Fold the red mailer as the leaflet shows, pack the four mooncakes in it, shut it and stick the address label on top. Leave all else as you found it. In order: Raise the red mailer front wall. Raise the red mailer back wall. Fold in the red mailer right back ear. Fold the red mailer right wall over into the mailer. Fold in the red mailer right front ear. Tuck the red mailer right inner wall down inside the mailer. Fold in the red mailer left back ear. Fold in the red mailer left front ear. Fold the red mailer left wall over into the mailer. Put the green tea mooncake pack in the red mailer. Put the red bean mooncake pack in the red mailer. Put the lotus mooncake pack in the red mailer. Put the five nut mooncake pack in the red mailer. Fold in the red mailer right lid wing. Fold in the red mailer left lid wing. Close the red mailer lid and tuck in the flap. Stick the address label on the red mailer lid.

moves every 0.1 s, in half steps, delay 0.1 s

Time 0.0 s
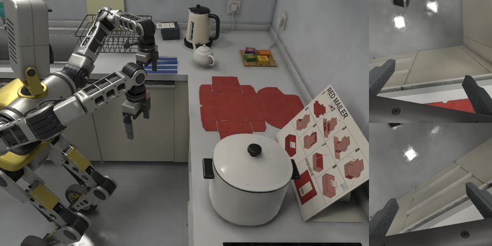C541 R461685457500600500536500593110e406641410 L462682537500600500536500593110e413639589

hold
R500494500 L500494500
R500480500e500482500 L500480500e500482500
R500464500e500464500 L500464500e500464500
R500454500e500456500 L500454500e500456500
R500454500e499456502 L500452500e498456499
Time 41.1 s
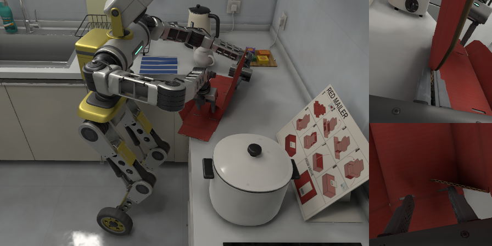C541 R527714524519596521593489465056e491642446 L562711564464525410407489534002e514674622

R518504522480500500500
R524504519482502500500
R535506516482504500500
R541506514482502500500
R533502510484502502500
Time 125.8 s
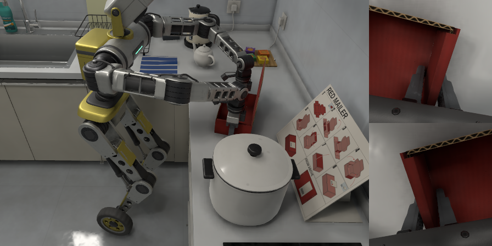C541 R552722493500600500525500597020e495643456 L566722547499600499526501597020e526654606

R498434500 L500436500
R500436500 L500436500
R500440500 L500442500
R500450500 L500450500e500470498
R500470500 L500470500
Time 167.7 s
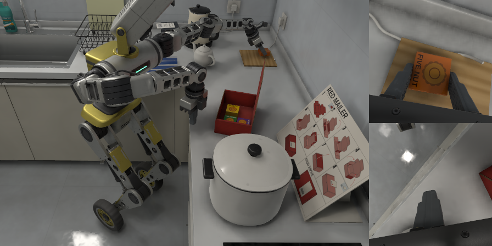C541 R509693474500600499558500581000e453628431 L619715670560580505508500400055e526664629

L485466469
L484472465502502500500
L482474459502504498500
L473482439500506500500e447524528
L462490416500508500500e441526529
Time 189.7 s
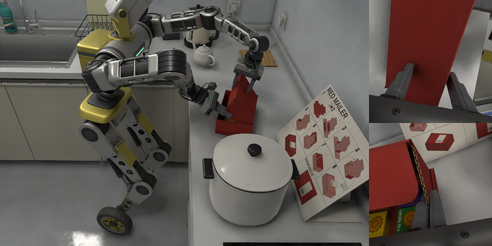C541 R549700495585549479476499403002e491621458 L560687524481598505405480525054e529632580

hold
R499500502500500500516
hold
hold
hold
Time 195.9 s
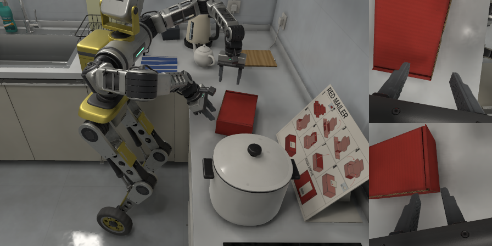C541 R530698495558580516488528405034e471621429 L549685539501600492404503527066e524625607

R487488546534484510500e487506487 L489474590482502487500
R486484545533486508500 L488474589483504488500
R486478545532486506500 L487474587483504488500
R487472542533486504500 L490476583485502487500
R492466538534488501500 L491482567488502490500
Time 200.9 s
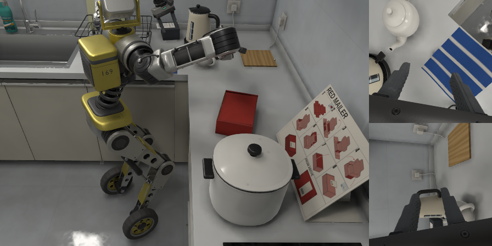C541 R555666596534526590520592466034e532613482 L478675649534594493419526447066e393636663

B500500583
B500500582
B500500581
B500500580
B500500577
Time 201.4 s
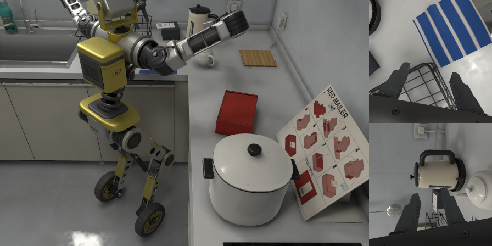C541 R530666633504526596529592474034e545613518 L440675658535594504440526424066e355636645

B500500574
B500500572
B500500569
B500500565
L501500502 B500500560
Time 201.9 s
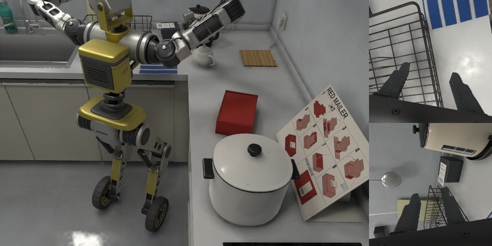C541 R500666657477526594535592483034e546613551 L407675657532594514464526410066e327636620

B500500556
B500500551
R502500499 B500500546
B500500541
L502500499 B500500536
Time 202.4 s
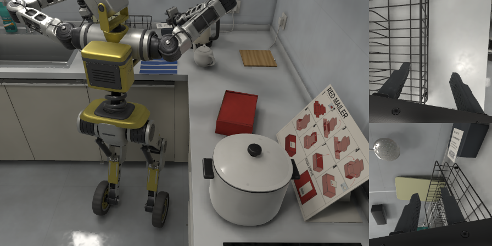C541 R475666669459526587538592491034e540613575 L383675650529594520482526405066e313636597

B500500530
B500500524
R502500499 B500500518
L502500501500502500500 B500500512
R502500499 B500500506
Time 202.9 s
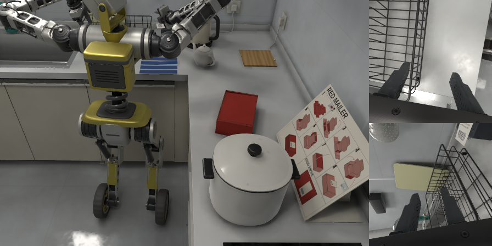C541 R462666673450526583539592494034e536613587 L373675645527594523491526404066e307636585

hold
hold
E498500
E483500
E458502
E426504
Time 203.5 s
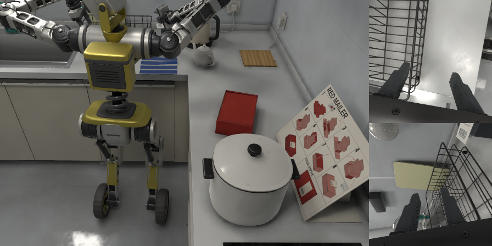C541 R461666673450526583539592495034e535613588 L372675645527594523491526404066e306636584

E396505
E371507
E354507
E347508
E351508
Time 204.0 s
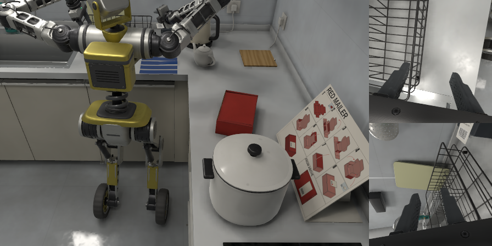C541 R461666673450526583539592495034e535613588 L372675645527594523491526404066e306636584

E365507
E387506
E417504
E451502
hold
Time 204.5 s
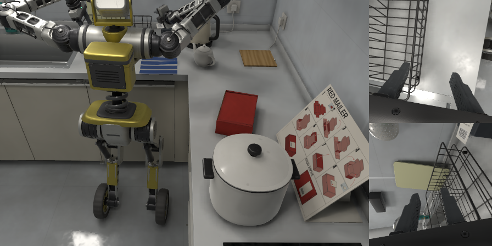C541 R461666673450526583539592495034e535613588 L372675645527594523491526404066e306636584

hold
hold
hold
hold
hold
R499514522500506506500e501526518
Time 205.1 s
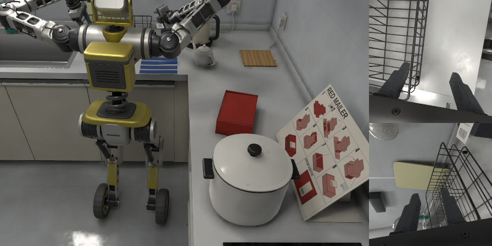C541 R461666673450526583539592495034e535613588 L372675645527594523491526404066e306636584

R500528544501512512500e504558536
R501540562499518516500e500580546
R502544572499522520500e493592550
R500548576499522522500e483592549
R502550578499522522500
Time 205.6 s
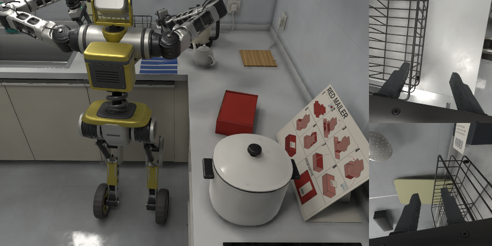C541 R461675688459520589524596489034e535629598 L372674645527594523491526404066e306636584

R502550578501522520500
R500550576501522520500
R496552568501518516500
R493552560501512510500e449550529
R492544544500506506500e455536522
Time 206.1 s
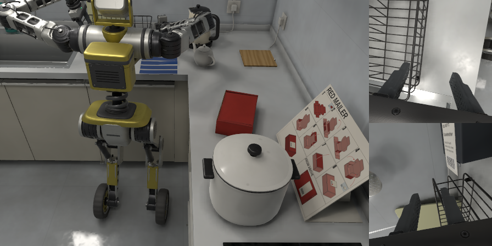C541 R461690708474514595505599487034e524649609 L372675645527594523491526404066e306636584

R494532530e469528514
R495518514
hold
hold
R500500500
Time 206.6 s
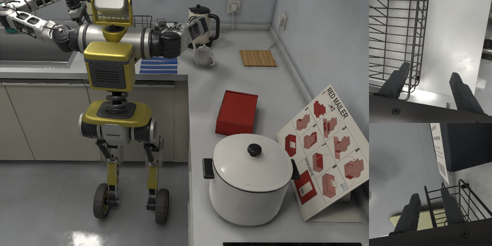C541 R460696714475514596503599487034e517656613 L372675645527594523491526404066e306636584

R500504504
R497522514
R495540524
R494546536
R490538543
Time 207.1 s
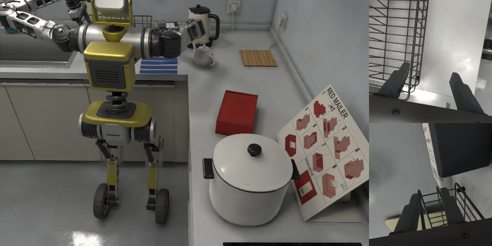C541 R460702718475514596503599487034e513660613 L372675645527594523491526404066e306636583

R490522541
R492508534
R495500520
R498500506
hold
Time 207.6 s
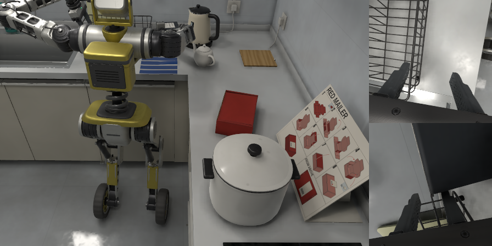C541 R458706726475514596503599487034e502668615 L372675645527594523491526404066e306636584

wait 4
R498500500
hold
hold
hold
R500500500500500500466
hold
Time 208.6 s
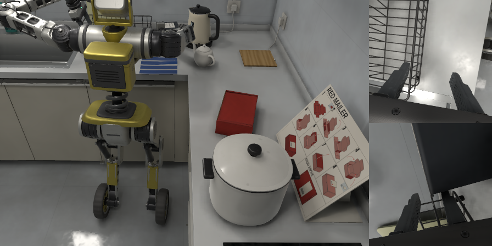C541 R458706726475514596503599487034e501668616 L372675645527594523491526404066e306636584

hold
hold
R500490498
R500474498
R502458496e518460505
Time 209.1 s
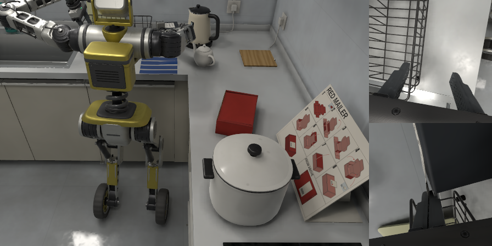C541 R458704726475514596503599487000e502667616 L372675645527594523491526404066e306636583

R502446492
R503434488
R505420480
R504414468500498500500
R499420450500492500500e551424479
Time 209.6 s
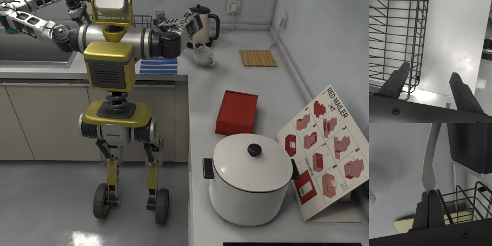C541 R458686722475513596503599487000e510653616 L372675645527594523491526404066e306636584

R494438430500484500500
R489460414500478500500
R485480405500472500500
R483488401500470500500
R483490399500470500500e560496453
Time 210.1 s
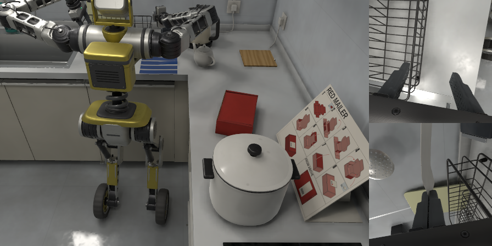C541 R456674700458514590506599487000e527640607 L372675645527594523491526404066e306636584

R482490397500470500500e555498451
R483492399500472500500e553506449
R483492405500472500500e544510454
R486494419500476500500e534510460
R488494435500480500500e530510464
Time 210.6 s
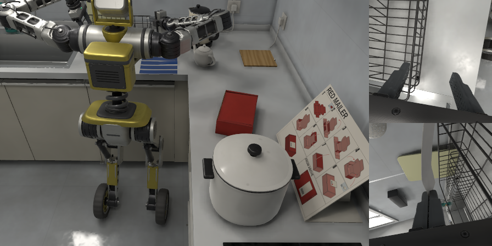C541 R452671673436514576509599489000e542640593 L372675645527594523491526404066e306636583

R494498458500486500500e519510477
R497500484e509506489
Re500502500
R500500500
hold
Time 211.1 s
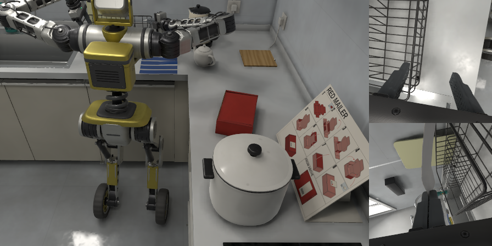C541 R450671665431514571510599490000e546641588 L372675645527594523491526404066e306636583

B500500499
B500500495
B500500488
B500500482
B500500476
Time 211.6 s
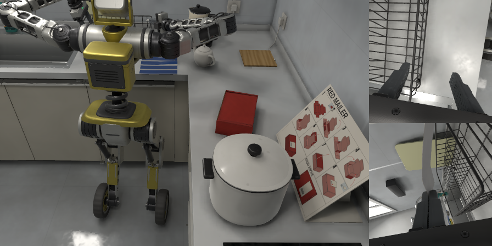C541 R454671665432514572510599490000e547641586 L375675646527594522489526404066e307636586

B500500470
R502500500 L502500500 B500500463
B500500458
B500500453
B500500448
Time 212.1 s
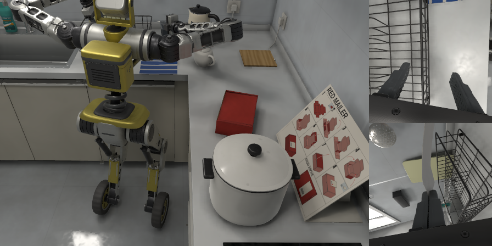C541 R471671660443514581508599488000e552641571 L391675653530594518476526406066e314636600

B500500443
L502500501 B500500439
B500500435
B500500431
R502500499 B500500427
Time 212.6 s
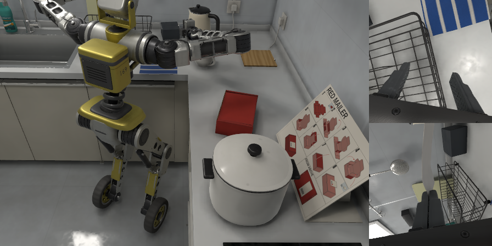C541 R498671647463514592505599487000e556641542 L418675658533594511455526414066e331636625

B500500424
B500500422
B500500420
B500500419
B500500418
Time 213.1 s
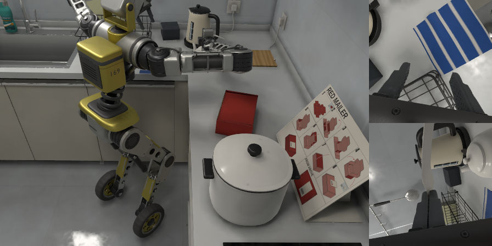C541 R528671621492514599501599486000e552641505 L455675656535594500432525432066e361636649

B500500417
B500500416
B500500417
B500500418
B500500419
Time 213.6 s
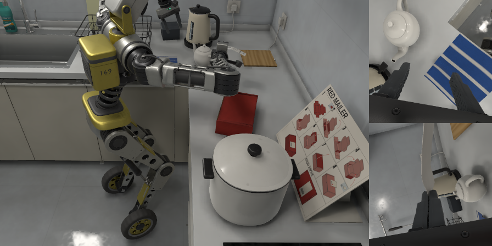C541 R549671586524514596497599486000e535642467 L491675642533594489414525457066e400636665

B500500420
B500500422
B500500425
B500500429
B500500432
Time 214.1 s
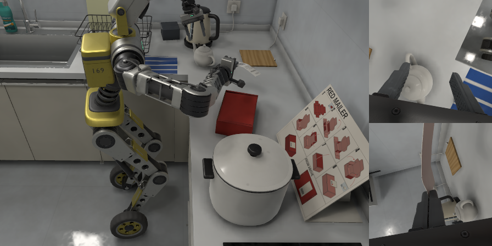C541 R558671548551514585493599488000e509642439 L519675619528594480405525484066e439636668

B500500436
B500500440
R500500502 B500500444
B500500449
B500500454
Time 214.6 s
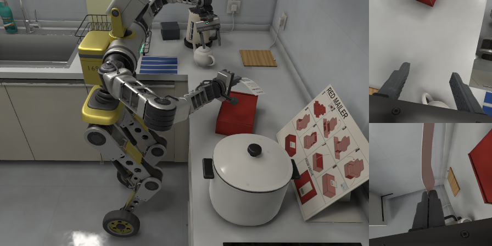C541 R556671518569514571490599490000e483641422 L535675595523594474404526507066e470636662

L498500502 B500500460
B500500466
B500500471
R500500502 B500500477
B500500483
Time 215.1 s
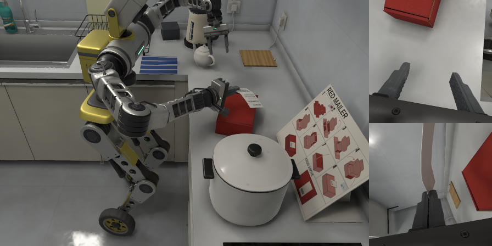C541 R553671500579514560489599491000e465641416 L542675581519594471405526520066e488636654

R500500502 L500500502 B500500490
B500500496
hold
hold
R500506508500490500500 L500500500500500500460
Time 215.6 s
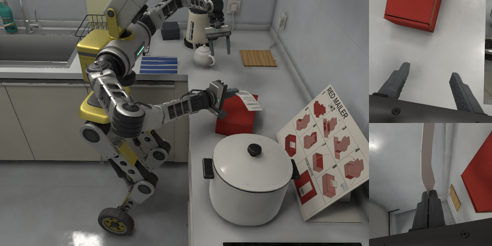C541 R552671498580514558489599492000e461641415 L543675578518594470406526523066e492636652

R497514517500480500500 L500500500500500500460
R496522521498472500500 L500500500500500500473
R495526524498468500500
R494528522498468502500
R496528521498468502500
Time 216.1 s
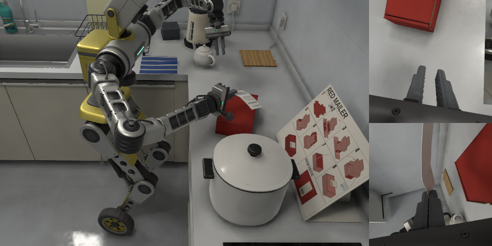C541 R551676503565516575490599488000e461656415 L543675578518594470406526523018e492636652

R494526522500466500500
R493526524500466500500 L503502495
R493524524500466500500 L511506473501500504500
R492524522498466500500 L520510447502500508500
R494528520498466500500 L530516425502500510500
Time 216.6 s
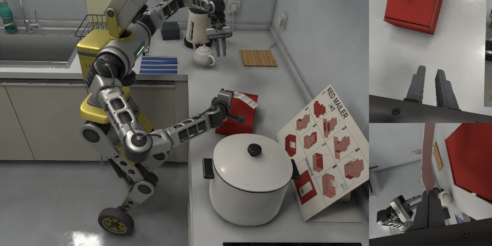C541 R549683509538517591494599485000e465673422 L544675574517594471406524523018e494635650

R492528520496468501500 L535518413504500511500
R491530516491478504500 L537518409504500511500
R494528509485488505500 L536518407502500512500e565480409
R495524505482494504500 L536518405502500512500
R494522501482498502500 L536518407502500510500
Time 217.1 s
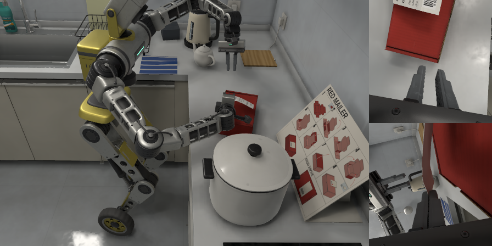C541 R547691513517525595495597475000e473675428 L554680549505596474403512523018e513628629

R496522501484500503500 L536522407502500510500
R496520501484500503500 L537530411502500508500
R496520501484500503500 L534544416499500506500
R496518501484500503500 L533554422499500504500
R496518501486500503500 L531560430
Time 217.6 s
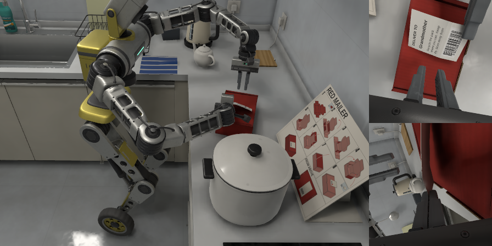C541 R546697513516540590493592461000e475671428 L563690525497597476403503524018e525632601

R496516499488500500500 L527562440
R498510498492500502500 L518552458
L511540475
L506532489
L504526497
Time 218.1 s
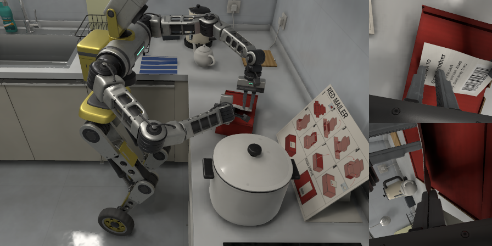C541 R545699513515547587492588454000e476668427 L568704512496597476403502524018e528641584

L502516500
hold
hold
R498500500500500500513
L500506502
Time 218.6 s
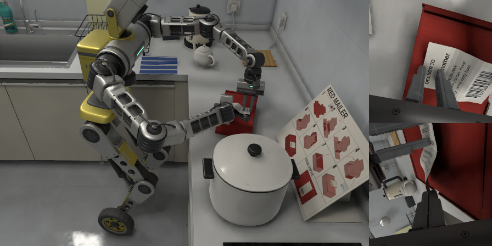C541 R545699513515547587492588454005e476668428 L568706512497597475403503524018e528643583

hold
hold
R502500500
hold
R501500496
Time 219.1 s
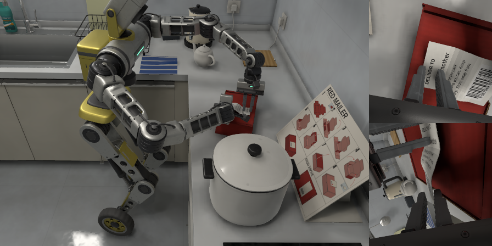C541 R545699513515547587492588454013e476668427 L568706512497597475403503524018e528643583

R494494473
R481484449 L500506500502500502500
R456464452 L501506494503500505500
R434446466 L496504489502500510500
R423440475 L484488493500502502500
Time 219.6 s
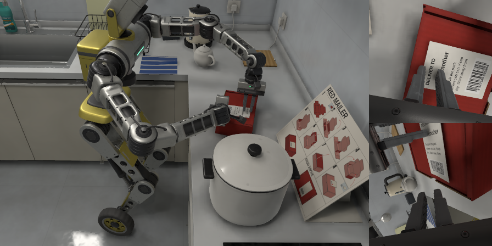C541 R538693504516547587492588454013e469666421 L569705511495597477403500523018e528643581

R425444481 L471470500498502492500e500464533
R436452488 L455470511498500490500
R454464493 L438490517496500493500
R476482495 L448514515497500495500
L467528509499500496500
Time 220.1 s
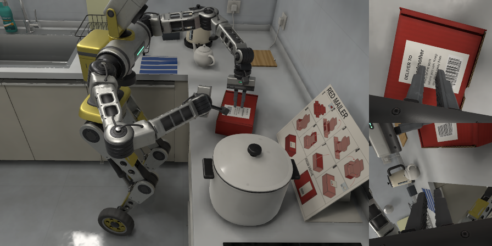C541 R522681500516547587492588454013e454658412 L557702513500597475403506524018e527636590

L484528503500500498500
L496520501500500502500
L500510500502500512500
L500506500506500519500
R500502500 L500492500
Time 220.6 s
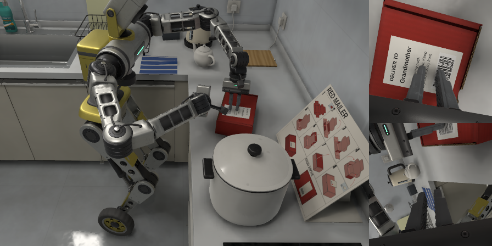C541 R521681500515547587492588454013e453658412 L554706514496597476403502524018e528638592

L500480500500500502500
L500480500
L500492500
hold
hold
hold
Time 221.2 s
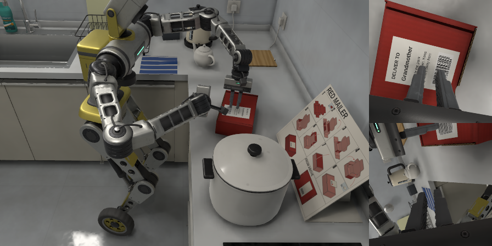C541 R521681500515547587492588454013e453658412 L554703514493597477403499524018e528638591

hold
hold
R500500498
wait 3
R500500500500500500540 L500476500500500500540
R500500500500500500540 L499450506500500500540
R500498500500500500540 L489440527500500500540
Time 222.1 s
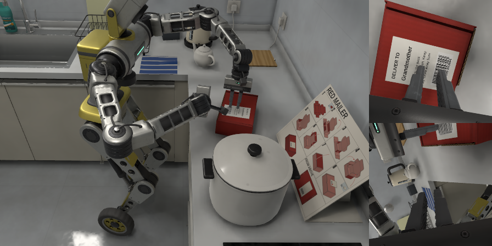C541 R521681500515547587492588454019e453658412 L554701514493597477403499524036e527637591

R500500500500500500531 L480444551500500500522
R500500502 L473452569e482466573
L471462577e477472580
L469468580
L467468580
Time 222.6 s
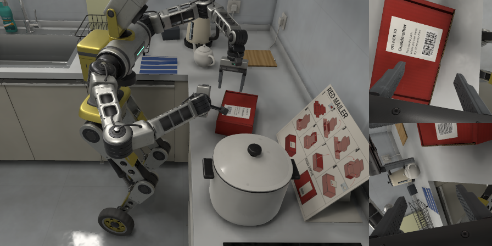C541 R521681500515547587492588454080e453658412 L549687528494597477403500524080e523628607

L469470578
L472472571
L479478555
L484484540
L492490522
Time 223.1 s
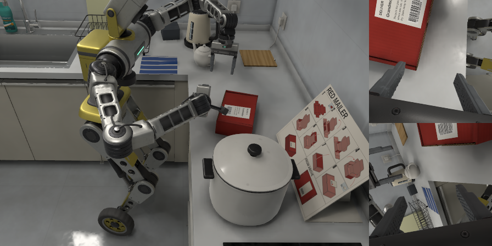C541 R521681500515547587492588454080e453658412 L541679548494597476403500524080e515627626

hold
hold
hold
hold
hold
